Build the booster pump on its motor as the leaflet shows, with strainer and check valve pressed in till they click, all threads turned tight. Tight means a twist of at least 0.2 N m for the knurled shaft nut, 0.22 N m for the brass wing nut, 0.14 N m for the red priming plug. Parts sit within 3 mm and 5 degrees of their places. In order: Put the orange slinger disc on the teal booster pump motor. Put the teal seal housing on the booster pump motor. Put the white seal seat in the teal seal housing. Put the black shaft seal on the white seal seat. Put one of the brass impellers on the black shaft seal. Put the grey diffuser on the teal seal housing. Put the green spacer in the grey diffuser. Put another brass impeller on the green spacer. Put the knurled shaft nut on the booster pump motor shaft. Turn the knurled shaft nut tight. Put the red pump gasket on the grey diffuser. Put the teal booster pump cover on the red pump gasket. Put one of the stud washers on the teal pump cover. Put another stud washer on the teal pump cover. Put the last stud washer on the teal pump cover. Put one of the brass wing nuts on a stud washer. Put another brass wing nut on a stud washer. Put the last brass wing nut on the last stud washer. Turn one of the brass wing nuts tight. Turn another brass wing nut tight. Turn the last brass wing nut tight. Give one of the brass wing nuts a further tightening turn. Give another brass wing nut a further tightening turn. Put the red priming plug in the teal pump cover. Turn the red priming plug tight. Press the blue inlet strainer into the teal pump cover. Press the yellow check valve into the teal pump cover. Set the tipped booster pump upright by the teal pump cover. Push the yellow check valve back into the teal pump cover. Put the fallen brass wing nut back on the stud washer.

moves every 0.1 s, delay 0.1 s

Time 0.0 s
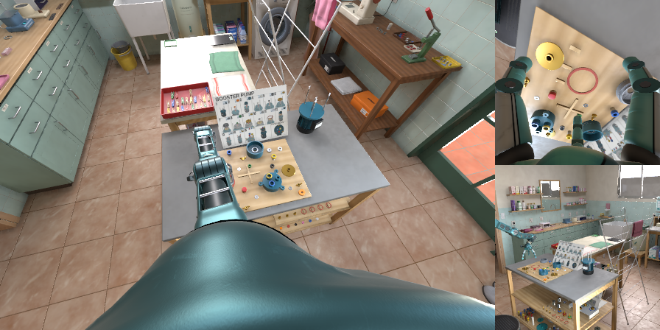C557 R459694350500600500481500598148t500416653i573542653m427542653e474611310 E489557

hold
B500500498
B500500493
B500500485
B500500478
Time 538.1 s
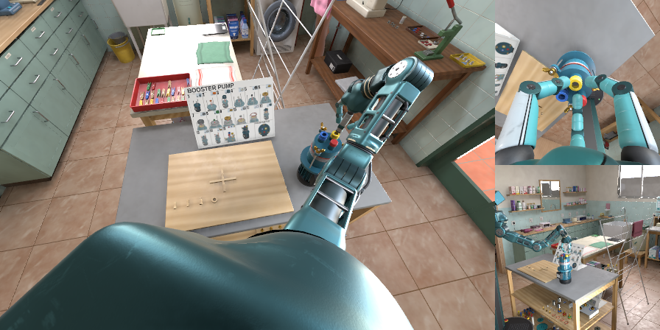C557 R580619365501600508538507408029t500477652i520512652m480511652e552600301 E534557

R508501504505482497500t500499501i501501501
R508501504505482497500
R507500505505482496500
R507501505505482496500
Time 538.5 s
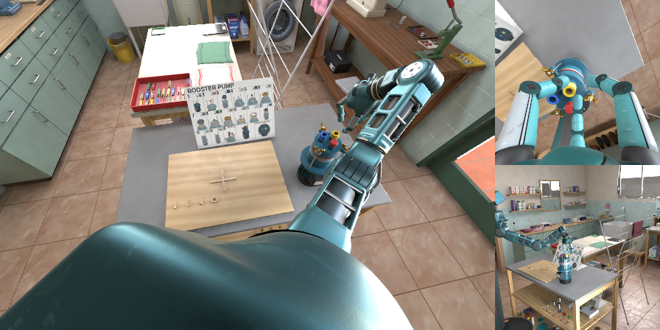C557 R584619367502599515563510423032t500476653i521512653m480512652e556597300 E534557

R506502505505482496500
R506502505505482495500
R505502506504482495500
R505502506504482494500
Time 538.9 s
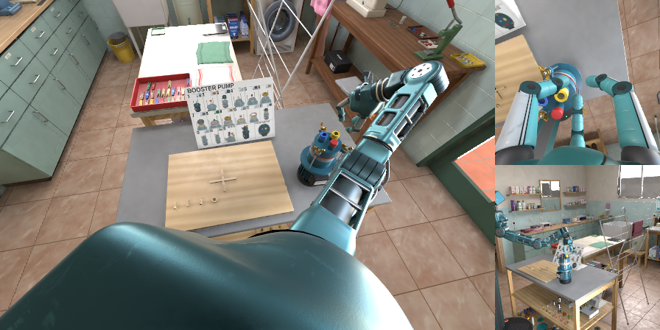C557 R587620369504597523581510443032t500476653i521512653m480512652e558593300 E534557

R505502506504482493500
R504502506504482493500
R503501507504483493500
R502502507504483493500
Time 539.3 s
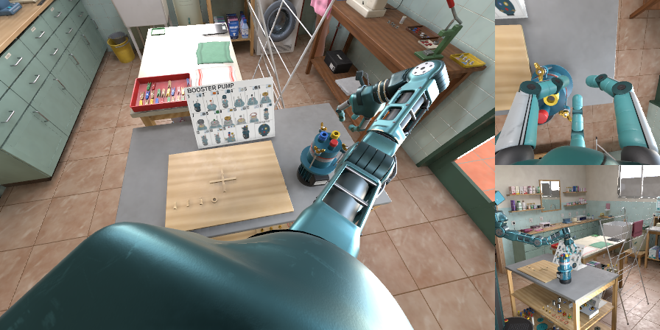C557 R589621372506595530594504467032t500476653i521512653m480512652e560588302 E534557

R502502508504483492500
R501501508504483491500
R500501508504483491500
R500502508503483491500
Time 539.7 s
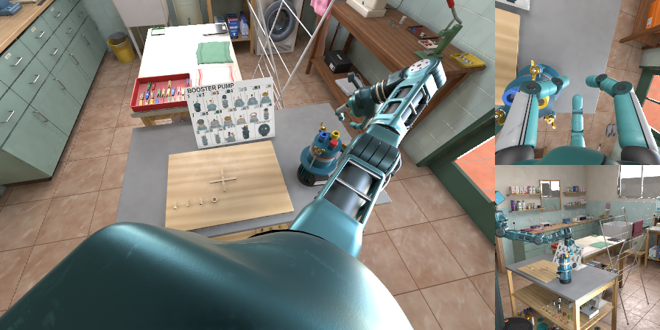C557 R589622376509592538599494492032t500476653i521512653m480512652e560583303 E534557

R500501509503483490500
R500501509503484489500
R499501508502484489500
R499501508502484490500
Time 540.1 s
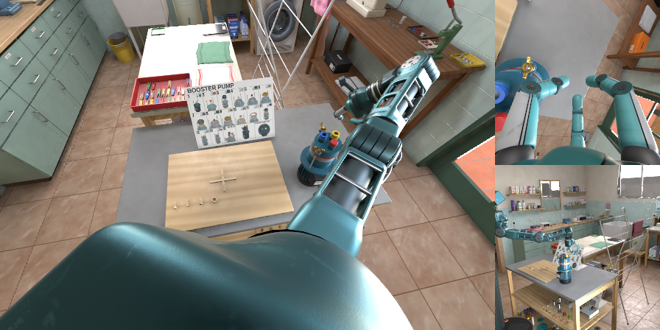C557 R589622379512589545597479515032t500476653i521512653m480512652e558578305 E534557

R499500508502484489500
R499500507501484489500
R499500506501484489500
R500499506501484489500
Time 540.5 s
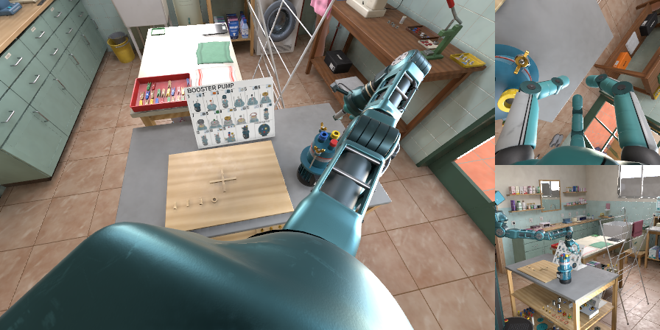C557 R589622383515585550586464537032t500476653i521512653m480512652e556575308 E534557

R500499505500485489500
R500498504500485489500
R501499502499484489500
R502499501499484489500
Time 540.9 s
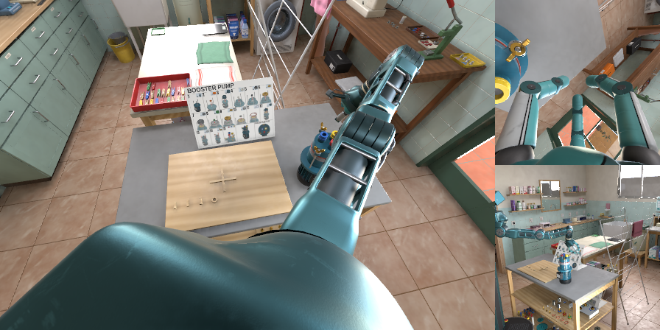C557 R589622385516583554568451555032t500476653i521512653m480512652e554574309 E534557

R504497501499484489500
R505497499498484490500
R506496498498484491500
R506496496497485491500
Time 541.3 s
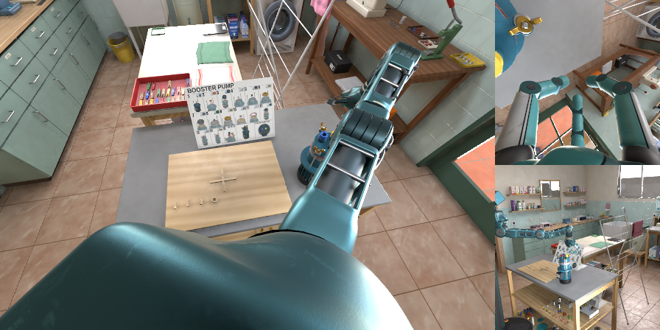C557 R591621385515581556545444569032t500476653i521512653m480512652e553573310 E534557

R508496494497485491500
R509495493497484491500
R510496491497484492500
R511495490497484493500
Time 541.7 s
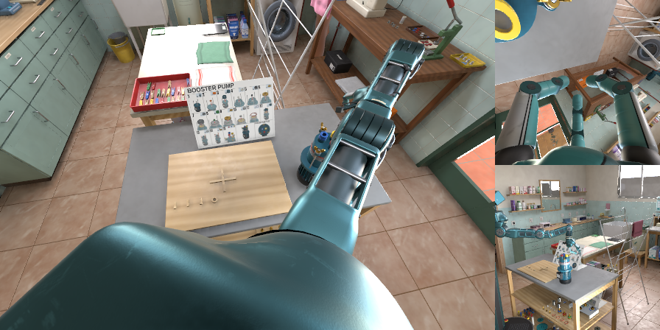C557 R594619383513582556523442578032t500476653i521512653m480512652e554572310 E534557

R512495489496484493500
R513495488496483493500
R512495487497483494500
R512495486497483494500
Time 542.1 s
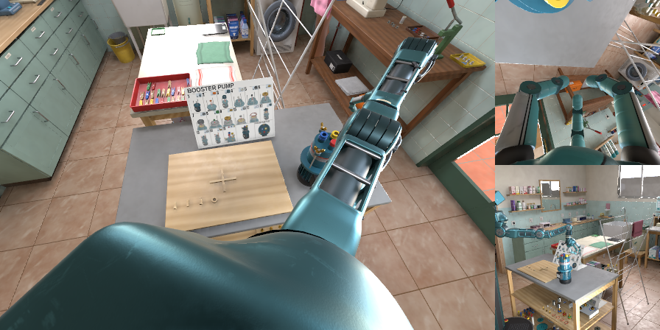C557 R599617377507584554493446584032t500476653i521512653m480512652e555572309 E534557

R512495486497484494500
R513496486497484494500
R512496485498483495500
R512496484498483495500
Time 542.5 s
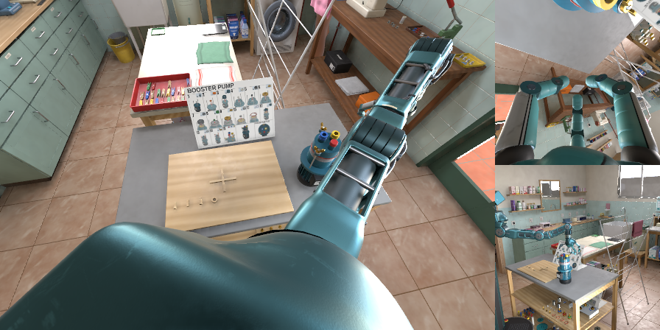C557 R604615372501585552472450582032t500476653i521512653m480512652e558574307 E534557

R512496483498483495500
R511497483499483495500
R510498483499482495500
R508498483499482495500
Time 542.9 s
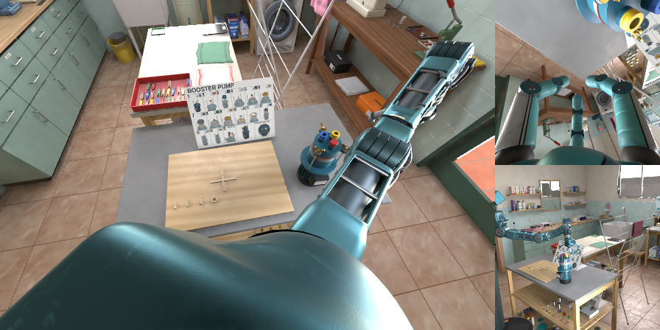C557 R609613364494587549445456571032t500476653i521512653m480512652e561578303 E534557

R507499482500483495500
R506500483501483495500
R505500486501486496500
hold
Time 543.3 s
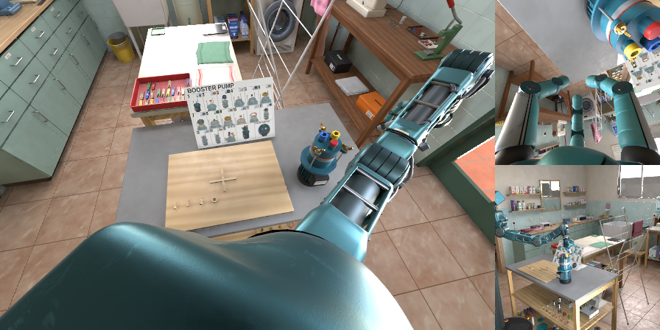C557 R612613357488587547426460555032t500476653i521512653m480512652e564585299 E534557

hold
hold
hold
hold
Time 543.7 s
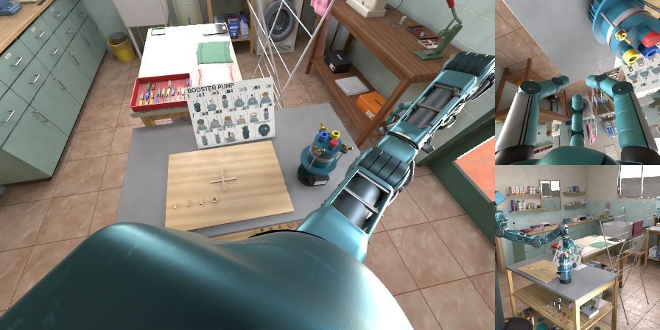C557 R612613356487587547424461552032t500476653i521512653m480512652e564587297 E534557

R501500496501496499500
R501501492501492497500
R501502489501489496500
R499502487502487495500
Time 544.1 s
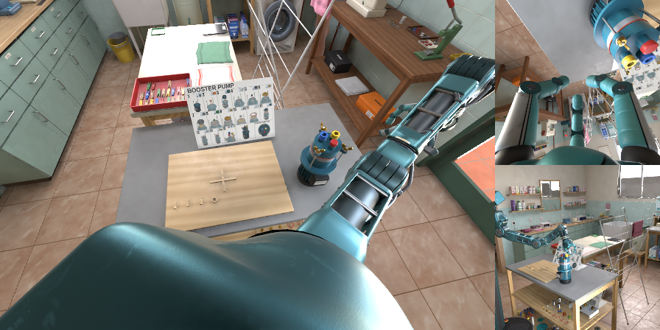C557 R612613354486587547419463546032t500476653i521512653m480512652e565589296 E534557

R497503486503486495500
R496505486504486494500
R494506486504485494500
R491507486504485493500
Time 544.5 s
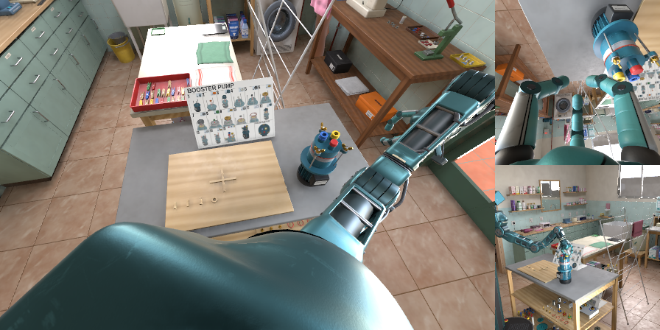C557 R611615348484587547409468527032t500476653i521512653m480512652e564597292 E534557

R489508486505486493500
R487510487505486493500
R486511488506486492500
R484511488506487491500
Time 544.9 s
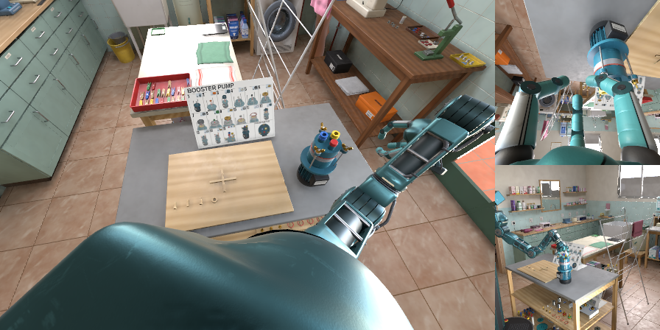C557 R606619342483585550403478504032t500476653i521512653m480512652e562609285 E534557

R482512489506487491500
R480513489506487491500
R479514489507488491500
R478515489507488490500
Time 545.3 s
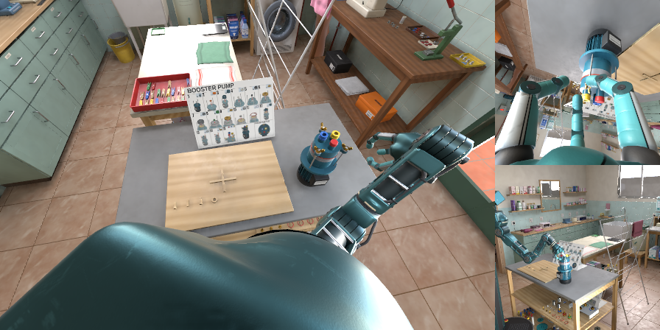C557 R598624337485583554402492484032t500476653i521512653m480512652e555622278 E534557

R476515490507488489500
R475515490507488489500
R474516490507489489500
R474517491507489489500
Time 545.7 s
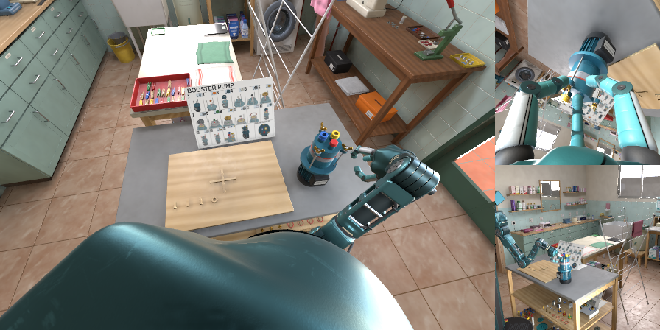C557 R588630333488579560406510468032t500476653i521512653m480512652e544634268 E534557

R474517491507489489500
R475516491507490489500
R480512493506493491500
R486509495504495493500
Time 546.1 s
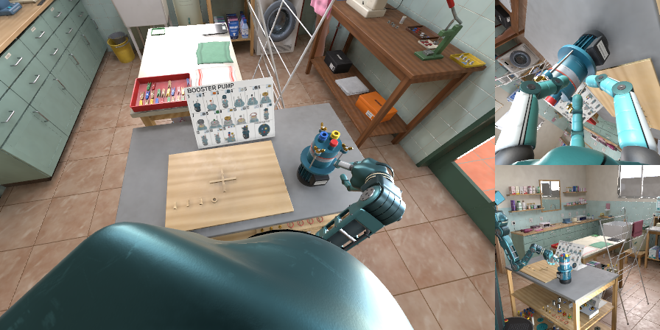C557 R578637329491574566415529456032t500476653i521512653m480512652e530643257 E534557

R493505498
hold
hold
hold
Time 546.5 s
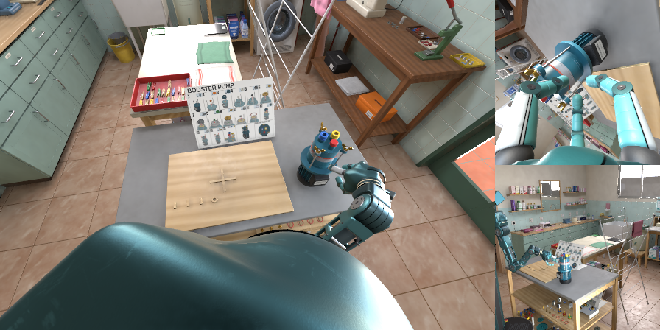C557 R575638329493573568418534454032t500476653i521512653m480512652e524646253 E534557

Rt500488500i492495500m490506501
Rt500485500i493496501
Rt500484500i493496501m490506501
Rt500487500i491495499m490506500
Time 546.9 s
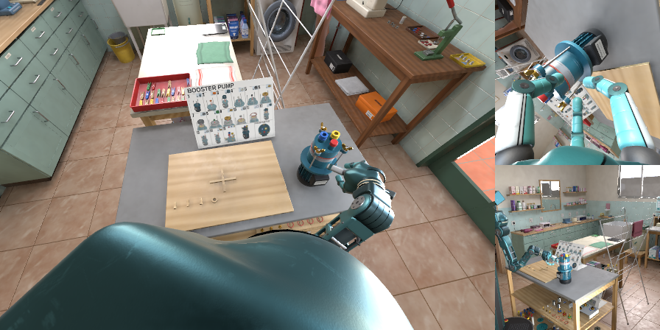C557 R575638329493573568418534454041t500464653i516509654m472516653e524646253 E534557

Ri490494497m489506499
hold
hold
Rm498501500
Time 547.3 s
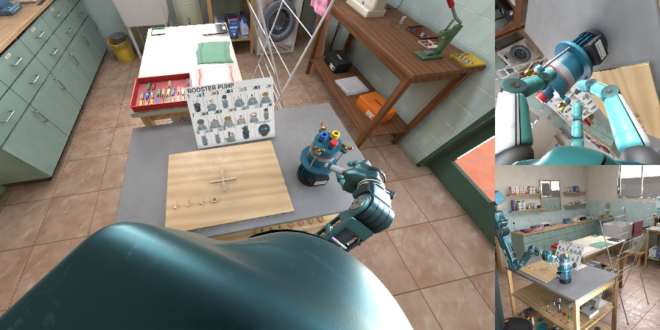C557 R575638329493573568418534454049t500454653i506504651m461522652e524646253 E534557

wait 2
R500501500
R500505500e500505500
R500510500e500511500
R500516500e501517500
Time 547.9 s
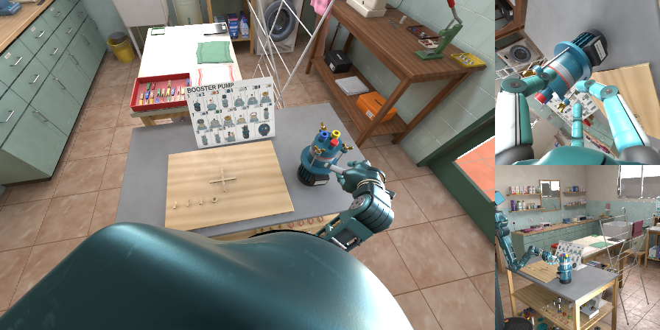C557 R575639329493573568418534454049t500454653i505503651m460523652e524645253 E534557

R500520500e500520500
R500525500e498522498
R500526500e497522498
R499523500e499521499
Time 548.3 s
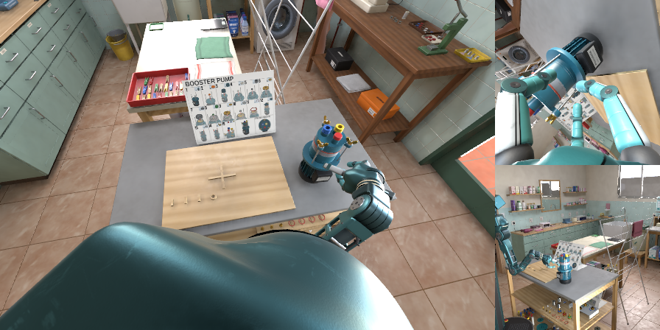C557 R575640329493573568418534454049t500454653i505503651m460523652e523645253 E534557

R499521500e500521500
R500521500e500521500
R500522500e500521500
R500522500e500521500
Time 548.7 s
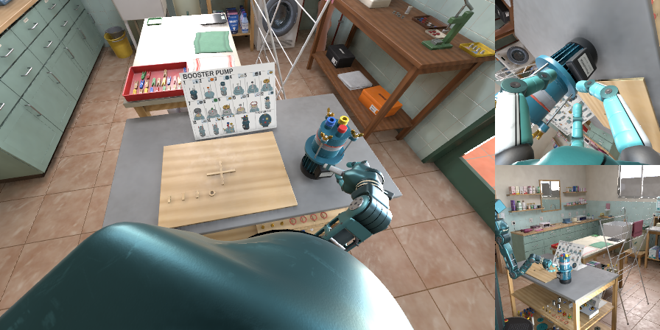C557 R575640329493573568418534454049t500454653i505503651m460523652e523645253 E534557

R500520500e501521500
R500520500e501521500
R500521500e500521500
R500521500e500521500
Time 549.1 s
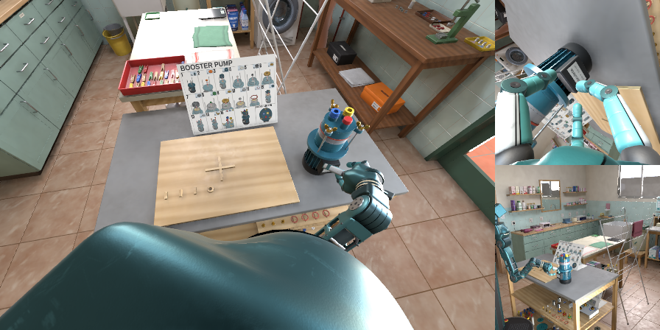C557 R575640329493573568418534454049t500454653i505503651m460523652e523645253 E534557

R500520500e501521500
R500521500e500521500
R500521500e500521500
R500521500e500521500
